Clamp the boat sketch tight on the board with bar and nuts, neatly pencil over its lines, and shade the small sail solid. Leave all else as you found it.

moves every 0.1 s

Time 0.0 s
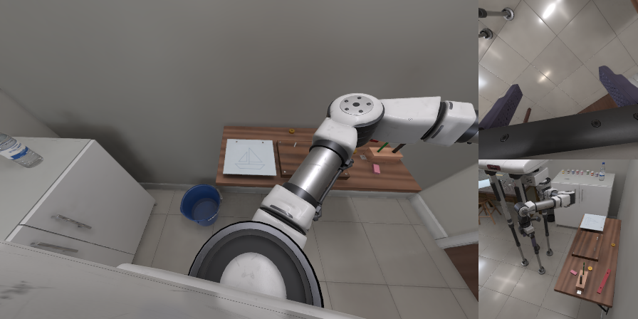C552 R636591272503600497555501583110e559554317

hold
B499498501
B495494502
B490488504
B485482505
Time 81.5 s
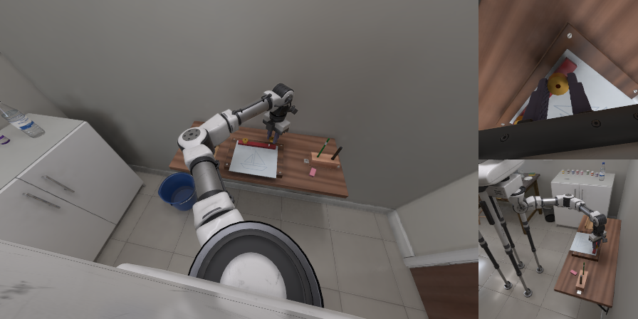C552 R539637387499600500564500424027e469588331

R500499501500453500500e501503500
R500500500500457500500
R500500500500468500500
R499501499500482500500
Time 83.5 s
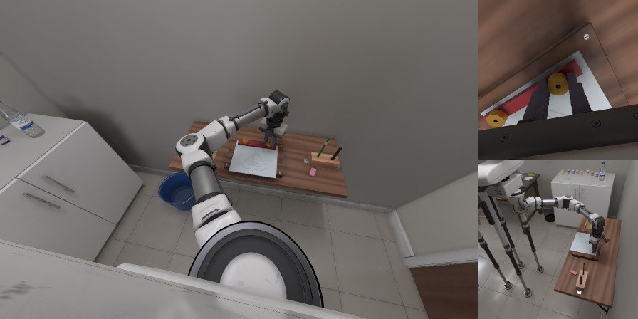C552 R536644386500600500581500441026e466592329

R499501500500556500500
R499501500500557500500e497491500
R499501500500557500500
R499501500500557500500
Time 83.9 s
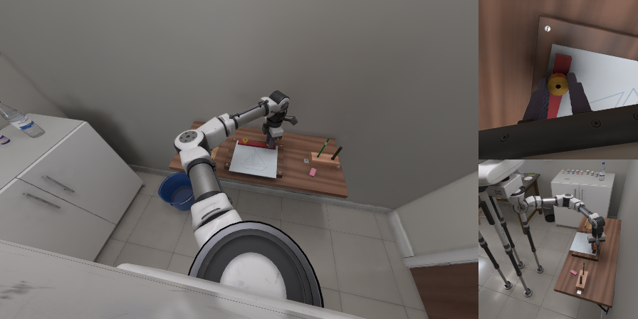C552 R536644386500600500515500401026e466589330

R499501500500558500500e497495499
R499501500500558500500
R499501500500557500500
R499501500500557500500e497495499
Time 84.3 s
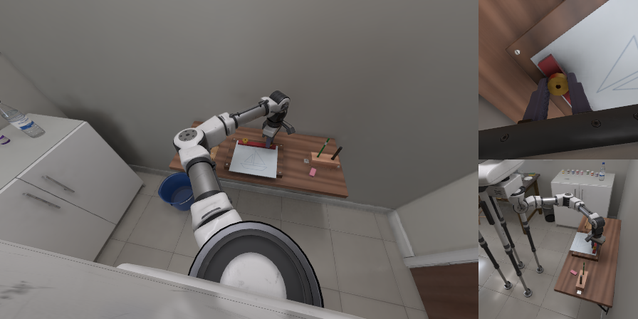C552 R536644386499600500439500421026e466587330

R499501500500557500500
R499501500499557500500
R499501500499557500500e499495500
R499501500499557500500
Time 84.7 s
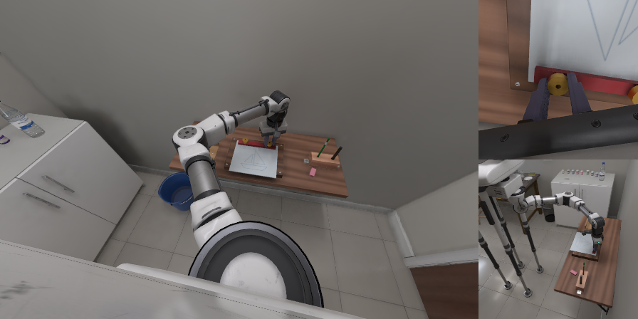C552 R536643386499600500401499488026e466585330

R499501500500557500500
R499501500499555500500e498496499
R499501500499546500500
R499501500499534500500
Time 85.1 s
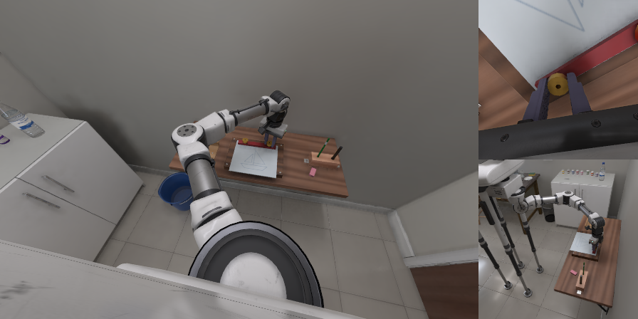C552 R536643386499600500417499555026e466583330

R499501500499518500500
hold
R499501500500501500500
hold
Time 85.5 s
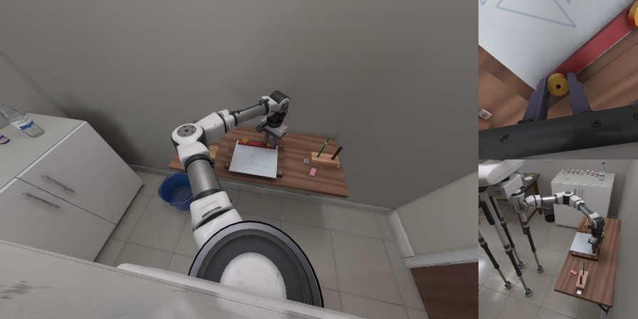C552 R536643386499600500423499564026e465584330

hold
R499501500499499500511
hold
hold
hold
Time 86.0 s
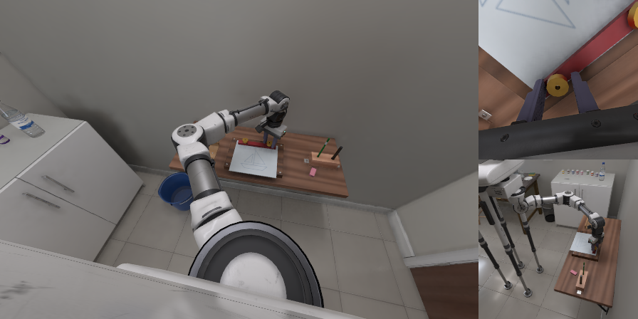C552 R536644386499600500423500564037e466584330

R501500500500498500500
R501500500500488500500
R500500500500476500500e500499500
R500500500500461500500
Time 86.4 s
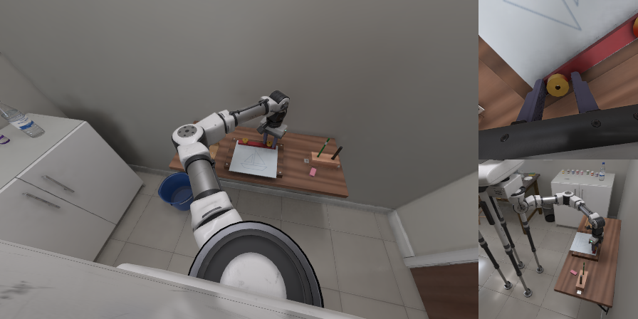C552 R536644386499600499414500551037e466584330

R500499500501449500500
R500500500500443500500e500502500
R500500500500442500500
R500499500500441500500
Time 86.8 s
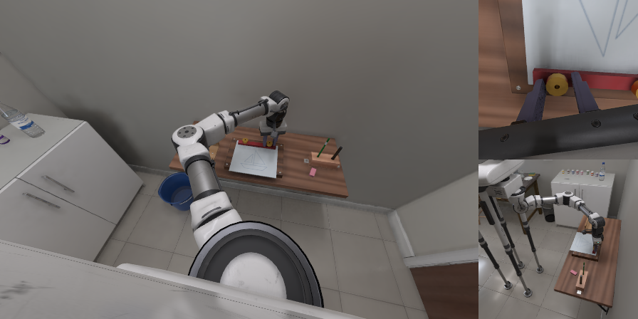C552 R536644386500600500402500478037e465585330

R500500500500441500500e501505500
R500500500500441501500
R500500500500442501500e501503500
R500500500500442500500
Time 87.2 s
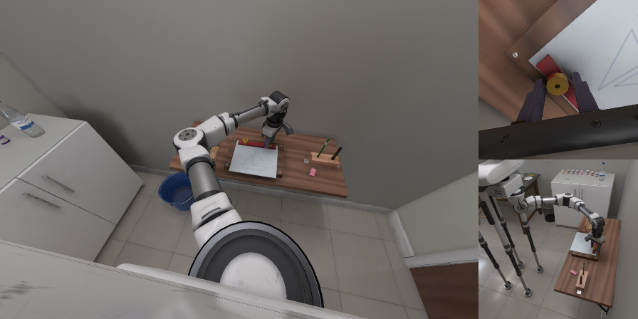C552 R536644386499600500450499414037e466587330

R500500501500441500500e500505499
R500500500500441500500
R500500500500441501500e501502500
R500500499500442501500
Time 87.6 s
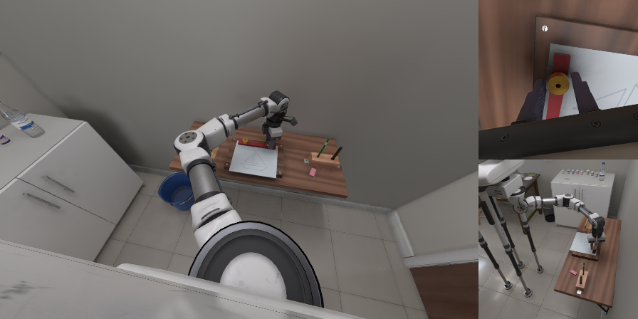C552 R536644386500600500529500404037e466589329

R500500500500442500500
R501500500501441500500e501508499
R500500500500441500500
R500500500500442500500e502505500
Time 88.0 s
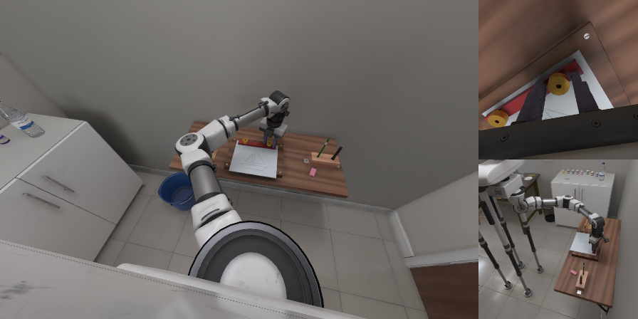C552 R536644386499600500590501456037e466592329

R500500500500442500500
R500500500500441500500
R500500500500441500500e502508499
R500500500500441500500
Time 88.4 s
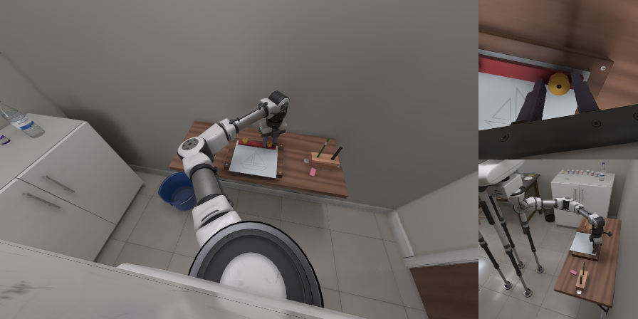C552 R536644386500600500593500536037e467596328

R500499500500442501500e503506500
R500500500500442500500
R501500500500441500500e503508499
R500500499500441500500
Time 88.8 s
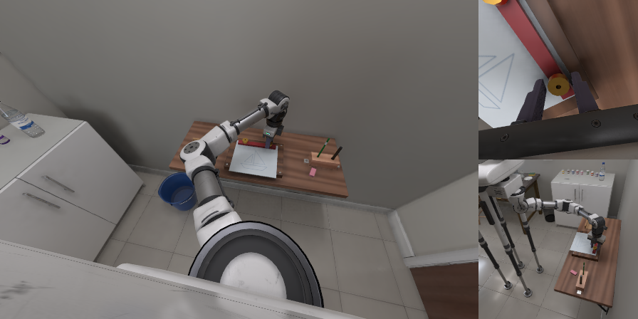C552 R536644386500600500537501593037e468599328

R500500500500443501500
R500501500500453500500e503508499
R500500500500465500500
R500500500501481500500
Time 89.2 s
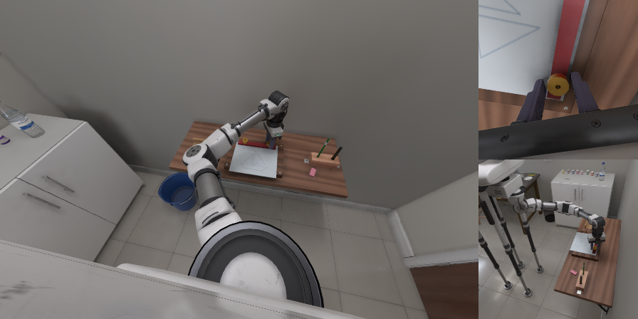C552 R536644386500600499471501596037e469602328

hold
hold
R499500500500500500463
hold
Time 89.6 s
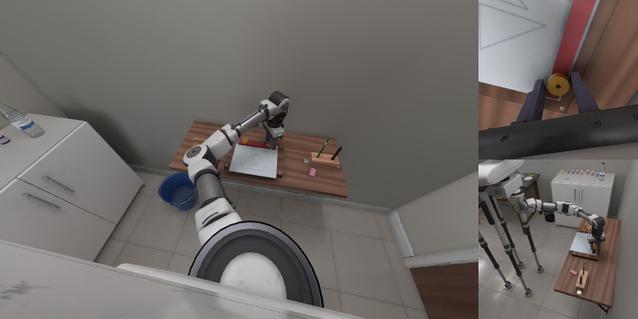C552 R536644386499600500466500594037e470603327

hold
hold
hold
hold
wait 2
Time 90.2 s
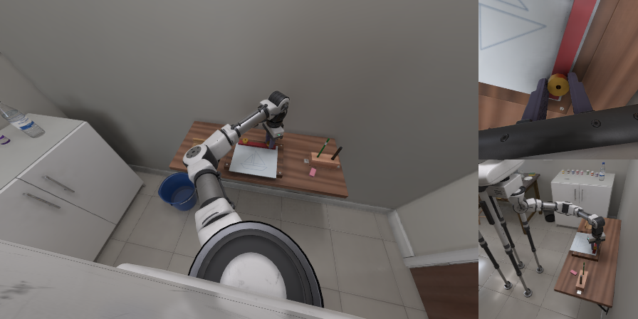C552 R536644386500600500466500594028e469603327

hold
hold
R500500500500502500500
R500500500500512500500
R500500500500524500500
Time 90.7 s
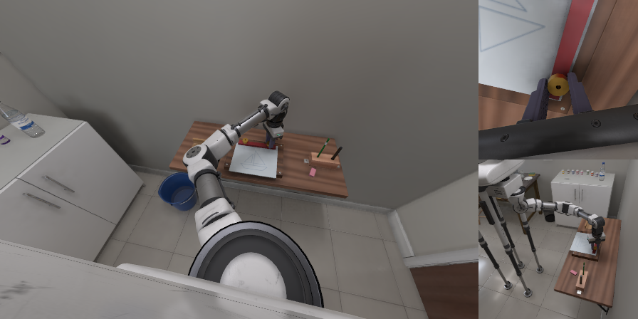C552 R536644386500600500471500596028e469603327

R500500500500539500500e497491502
R500500500500551500500
R500500500499558500500e497489502
R500500500499559500500
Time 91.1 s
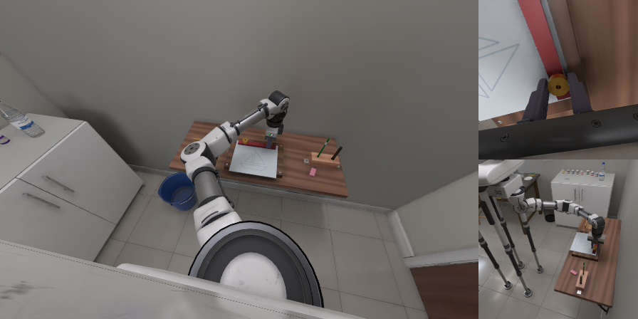C552 R536644386500600500535500594028e468599328

R500500500500559500500e497488502
R500500499500559500500
R500500499500559500500
R500500499500559500500e497490501
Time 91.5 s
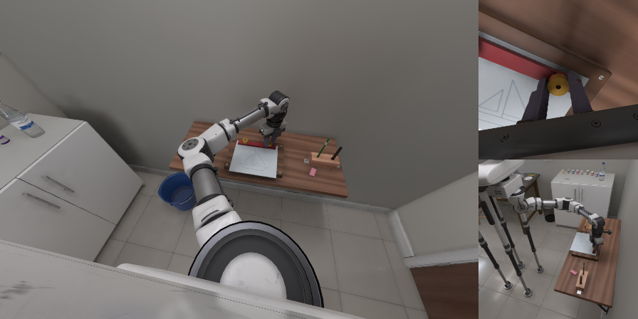C552 R536644386500600500593500537028e467596329

R500500499500559500500
R499500499500559500500
R499500499500559500500e498492501
R499500499500558500500
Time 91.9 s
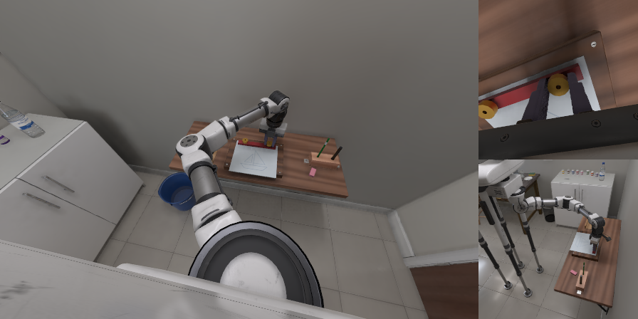C552 R536644386500600500590500457028e466592329

R499500499500558500500
R499500499500559501500e499492501
R498500499500559501500
R498500499500559501500
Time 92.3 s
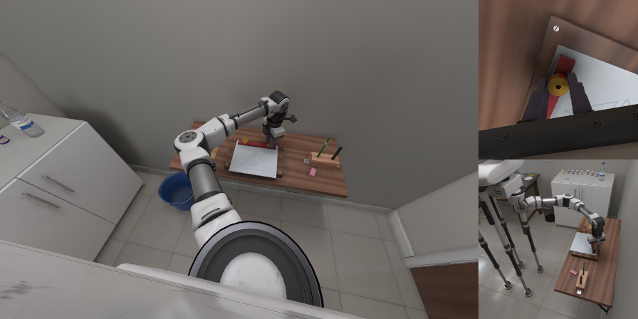C552 R537644386500600500530500405028e466589329

R498500500500559501500e500494501
R498500500500559501500
R498500500500558500500e498493500
R498500500500558500500
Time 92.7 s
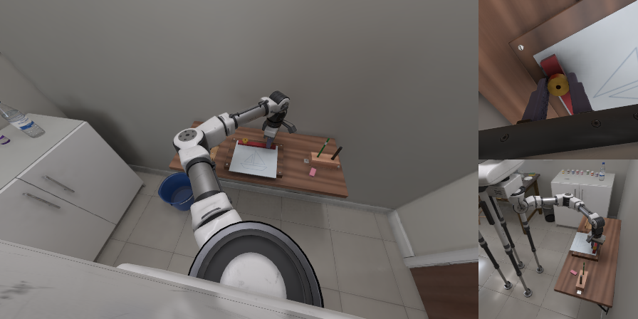C552 R536644386500600500450500413028e466587330

R498500500500559500500
R498500501500559501500e499494500
R498500501500559500500
R499500501500559500500
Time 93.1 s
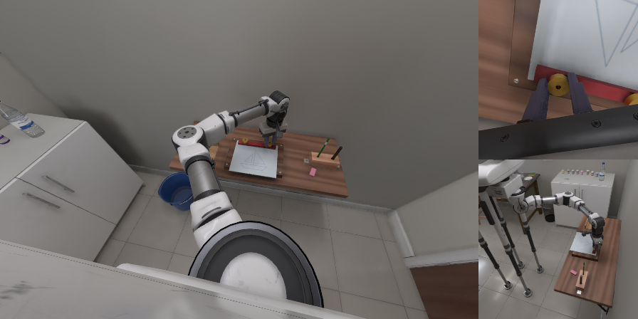C552 R536644386500600500403500478028e466585330

R499500501500559500500e501495501
R499500501500557500500
R499500501500547500500
R499500501500535500500
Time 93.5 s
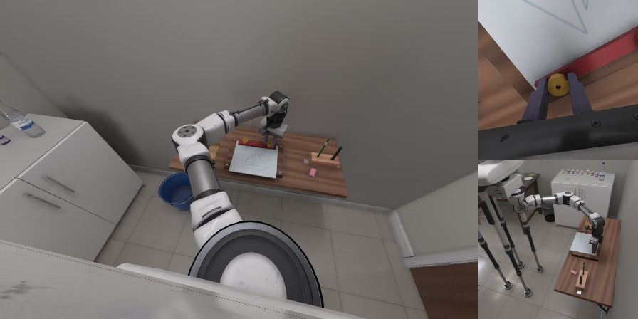C552 R536644386499600499414500552027e466584330

R499500501500519500500
Re499495500
hold
hold
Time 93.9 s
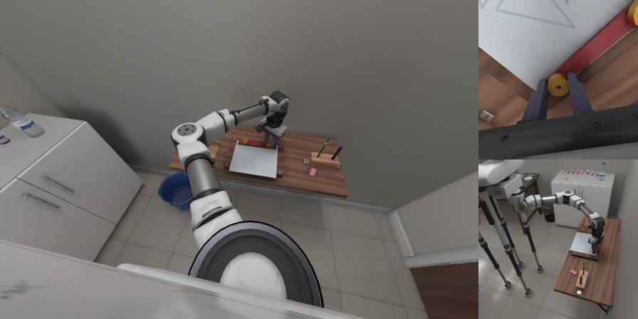C552 R536644386499600500424500566027e466583330

R500500501500500500510
hold
hold
hold
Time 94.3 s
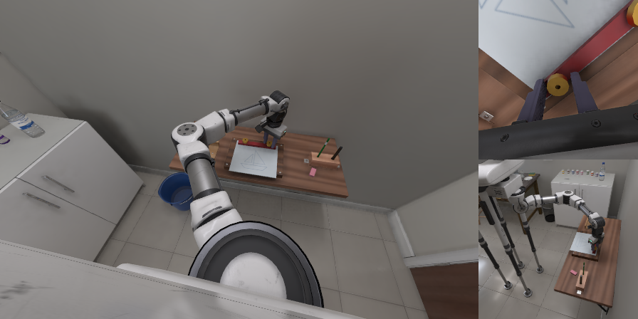C552 R536644386499600500425500566037e466583330

R500500500500497500500
R500499500500488500500
R500500500500476500500
R500500500500461500500
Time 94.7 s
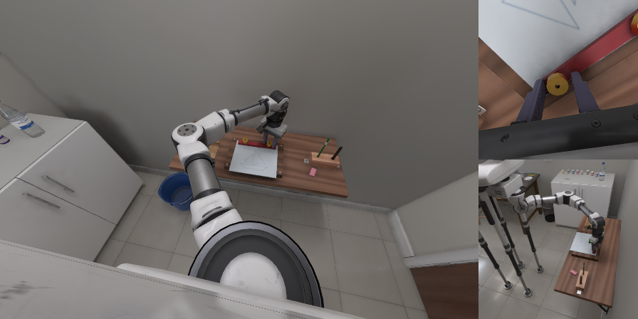C552 R536643386499600500415500553037e466583330

R500500500500449500500e499503499
R500500500501443500500
R500500500501441500500e500502500
R500501500500441500500
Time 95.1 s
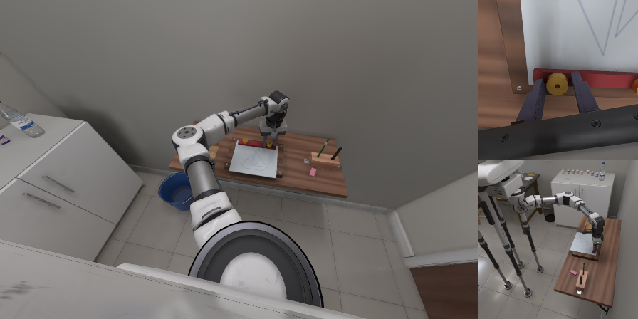C552 R536644386500600500402500480037e465585330

R500500500500441500500
R500500500500442500500e501505500
R500500499500442501500
R500500500500441500500e500501500
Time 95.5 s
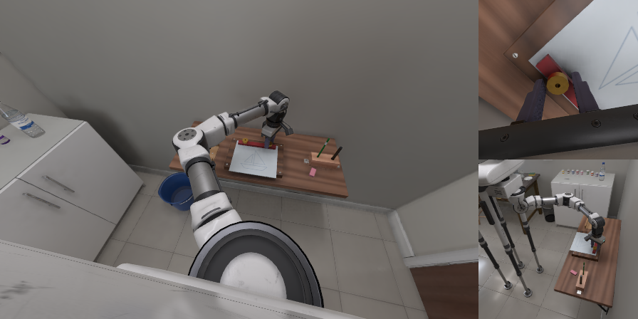C552 R536644386500600500448500415037e466587329

R501500500500441500500
R500499500500441500500
R500500500500442500500e502507500
R500501500500442500500
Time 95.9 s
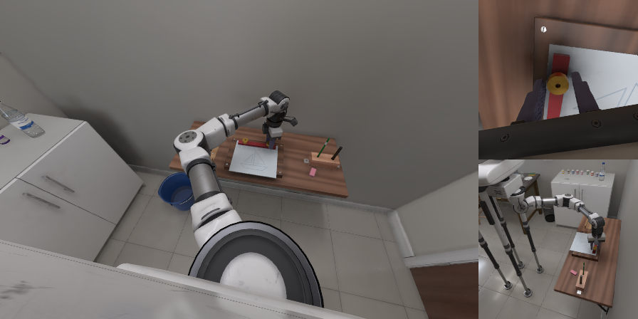C552 R536644386500600500527500404037e466589329

R500500500500441500500e501504500
R500500500500441500500
R500500500500441500500
R500500500500441500500e502505500
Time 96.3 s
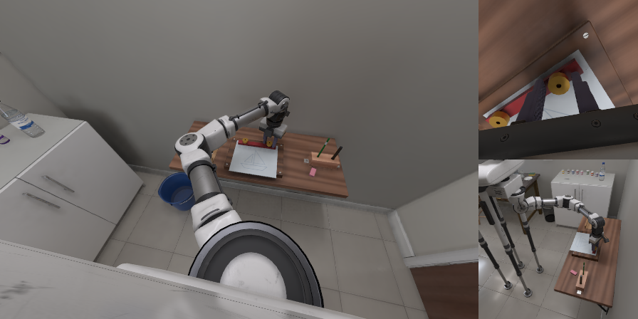C552 R536644386500600500589500455037e466592329

R500500500500442500500
R500500500500442500500
R500501500500441500500e502509499
R500500500500441501500
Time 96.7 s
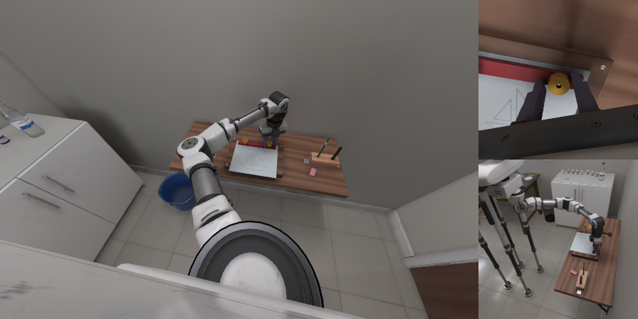C552 R536644386500600500594500534037e467595329

R500499500500441500500e502507499
R500500500500442500500
R500500500500442500500e503509499
R501501499500442500500
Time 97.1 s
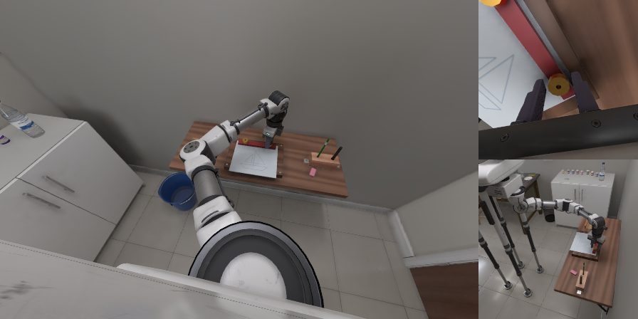C552 R536644386499600500539501592037e468599328

R500500500500443500500e503509499
R500500500500452500500
R500500500500465500500
R500500500500481500500
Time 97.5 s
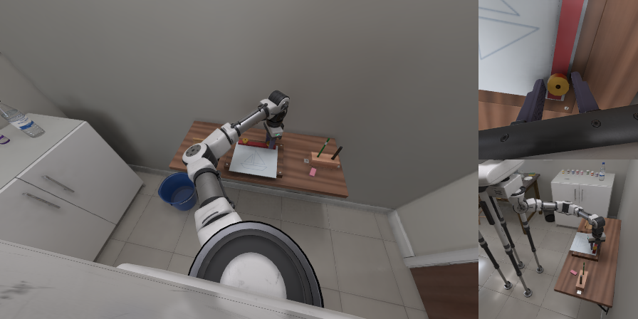C552 R536644386500600499473500596037e469602328

hold
hold
R500500500500500500462
hold
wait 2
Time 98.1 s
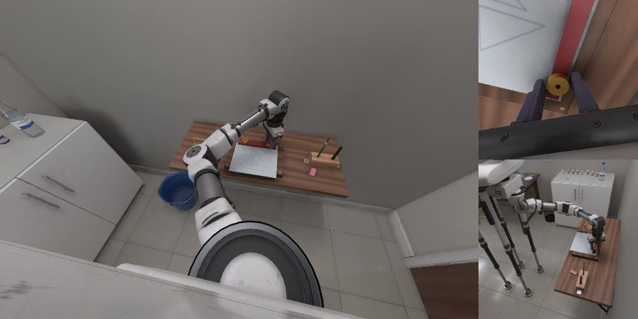C552 R536644386500600499467501594037e470603328

hold
hold
R500500500501502500500
R500500500501511500500
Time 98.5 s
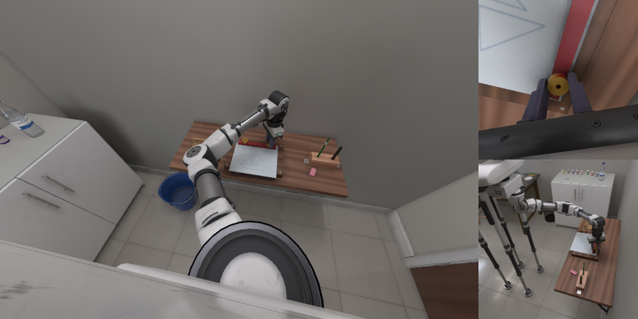C552 R536644386500600499468500595028e469603328

R500500500500524500500e497492501
R500500500500540500500
R500500500500551500500
R500500500500557500500e497489502
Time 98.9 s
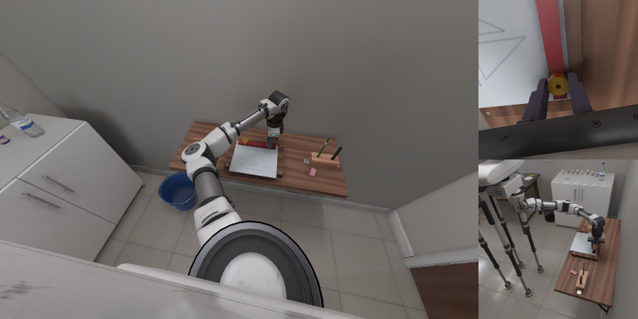C552 R536644386500600500517500599028e469600328

R500500500500558500500
R500500500500559500500e496489501
R500500500500559500500
R500500500500559500500e497490501
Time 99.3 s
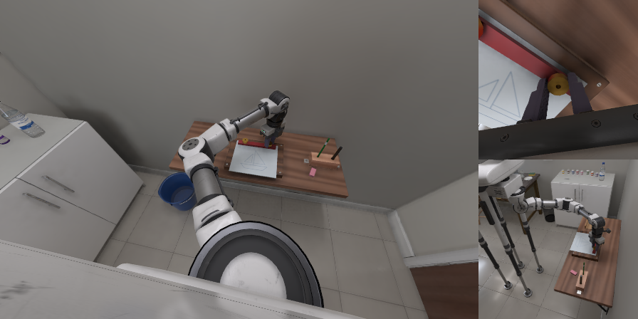C552 R536644386499600500584501555028e467596329

R500500500500558500500
R499500499500558500500
R499500499500559500500e498492501
R499500499500559500500
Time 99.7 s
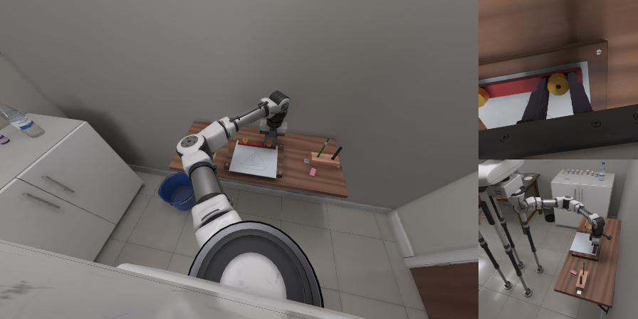C552 R536644386499600500597501476028e467592329

R499500499499559500500e497491500
R499500500499559500500
R499500500499559500500
R499500500499558500500e498493500
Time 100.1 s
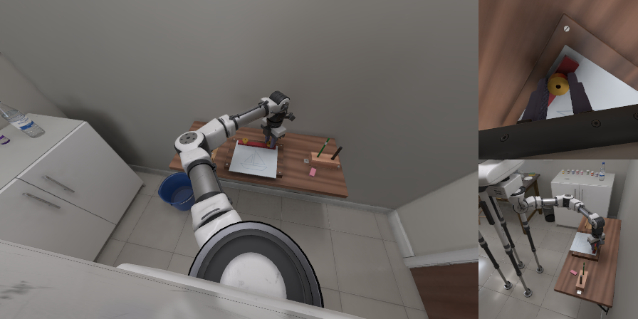C552 R536644386500600500548500412028e466590329

R499500500500558500500
R499500500500558500500
R499500500499559500500e499494500
R498500500499559500500
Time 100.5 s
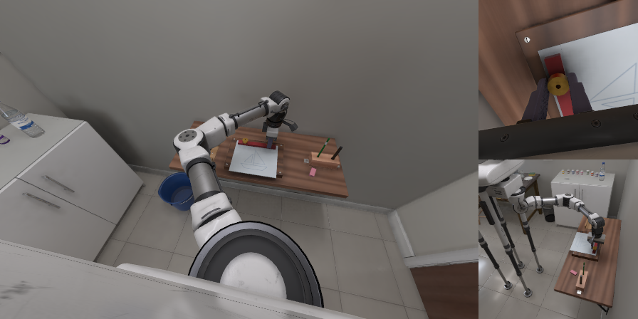C552 R536644386500600500469500405028e466588329

R499500500500559500500e500494501
R499500500500558500500
R499500500500558500500e500494501
R499500500500558500500
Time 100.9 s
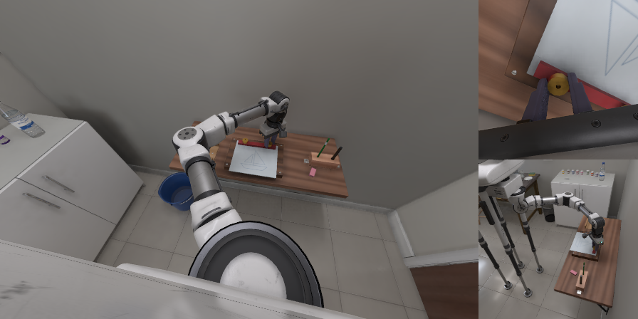C552 R536644386500600500409500458028e466586330

R499500501500559500500
R499500501500559500500e501496501
R499500501500557500500
R499500501500547500500
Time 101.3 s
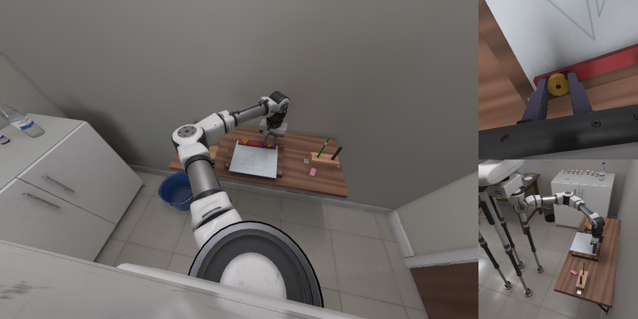C552 R536644386500600500407500537028e466584330

R499500501500535500500e499495500
R499500500500519500500
R499500500500507500500
hold
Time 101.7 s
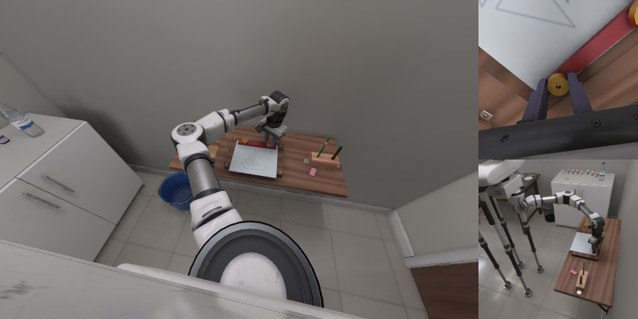C552 R536644386500600500424500565028e465583330

hold
R500500501500500500510
R500500501500500500509
hold
R499500500500499500500
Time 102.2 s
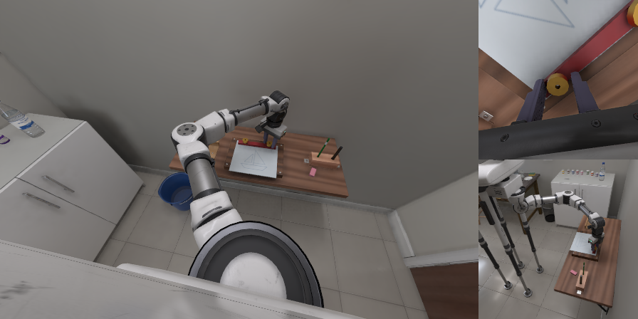C552 R536644386500600500425500566038e466583330

hold
hold
R501500500500494500500
R501500500500483500500
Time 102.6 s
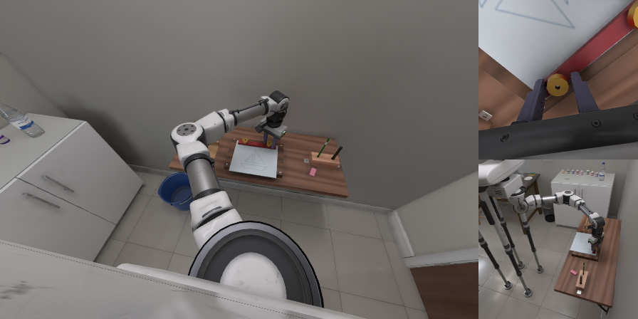C552 R536644386500600500423500563037e465583330

R500500500500468500500
R500500500500454500500e499503499
R500500500500445500500
R500500500500442500500e502502501
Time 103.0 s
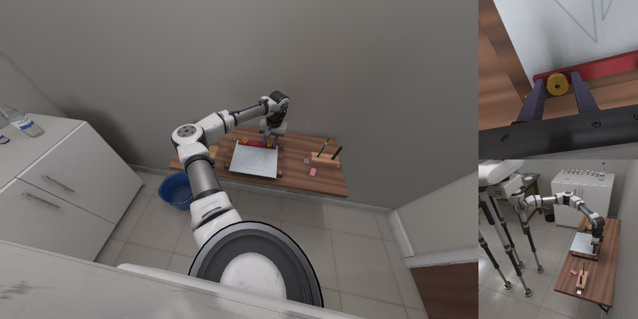C552 R536644386500600500401500510037e465584330

R500501500500441500500
R500500500500441500500
R500500500500442500500e500502500
R500500500500442501500
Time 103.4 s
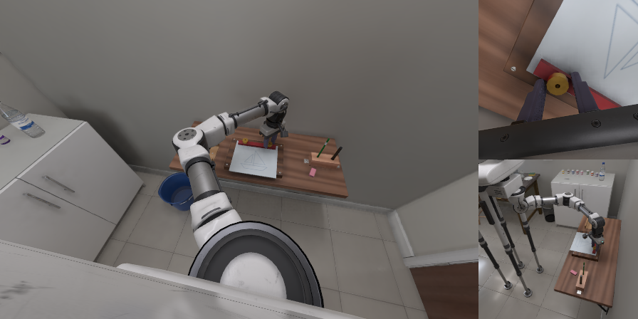C552 R536644386500600500425500434037e465586329

R500500500500441501500
R500500500500441500500e501505500
R500500500500441500500
R500500500500441500500
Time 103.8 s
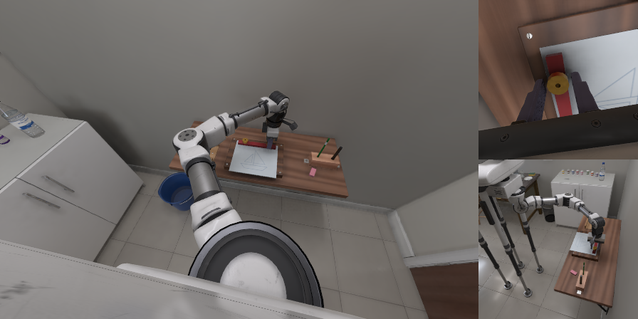C552 R536644386500600500497500400037e466588329

R500500500500442500500e501504500
R500500500500442501500
R500500500500441501500
R500501500500441500500e501508499
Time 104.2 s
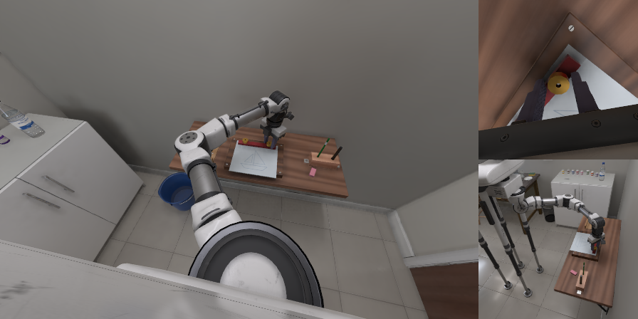C552 R536644386499600500571500430037e466590329

R500500500500441500500
R500500500500442500500e500504499
R500500500500442500500
R500500500501441500500
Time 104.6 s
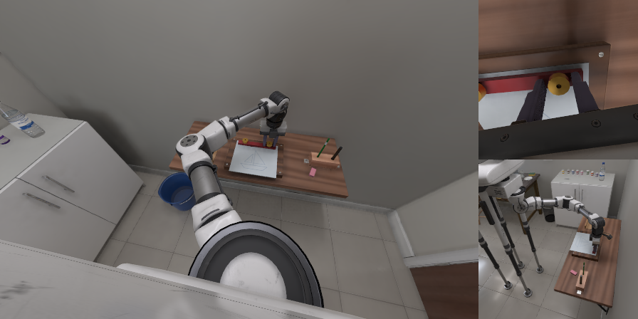C552 R536644386500600500600500504037e467593329

R500500500500441500500e502509499
R500500500500441500500
R500500500500441500500e503507500
R501500499500442500500
